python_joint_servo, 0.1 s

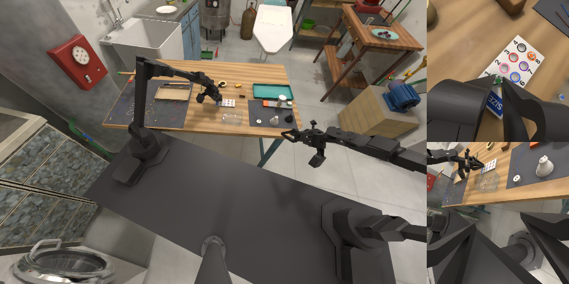R joints 46 -12 133 53 19 150, 301 -147 181, 31 69 -65, 60 -67 -43, 66. L joints 18 31 96 32 27 127, 555 252 31, 36 -38 -85, -72 -69 0, 11. Camera -144 25 691, 48 19 -85, 37 -93 0
right.servo_j([0.797, -0.209, 2.314, 0.931, 0.333, 2.611])
right.gripper.move(0.066)
left.servo_j([0.322, 0.541, 1.684, 0.561, 0.480, 2.211])
left.gripper.move(0.011)

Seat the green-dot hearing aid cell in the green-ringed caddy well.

left.servo_j([0.321, 0.543, 1.684, 0.563, 0.481, 2.204])
left.gripper.move(0.008)
